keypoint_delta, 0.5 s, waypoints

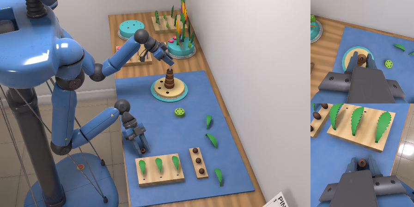R -57 1342 1128, 42 74 -52, -77 -1 -64, 37. L 81 1162 1582, 66 75 11, 17 0 -99, 28. Base. Camera 2193, 0 68 73, 100 0 0

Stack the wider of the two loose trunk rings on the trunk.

R501503500496499498503499503 L499533500500500504502500496 B500500500
